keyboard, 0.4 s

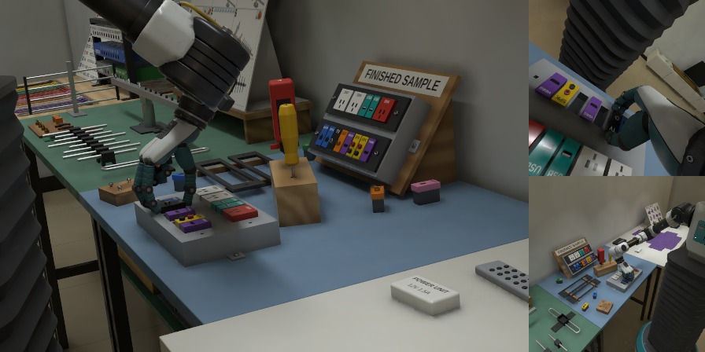R -201 400 1435, 0 100 -1, -92 -1 -38, 41, tips 14 19 125, 24 74 125, 6 75 125, -10 43 56, -22 42 51. Base. Camera 455, -3 25 97, 99 10 0

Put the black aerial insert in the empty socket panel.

> r16 z16 thumb 0 -13 1 index 0 11 0 middle 0 11 1 ring 0 -3 3 little 0 -1 1
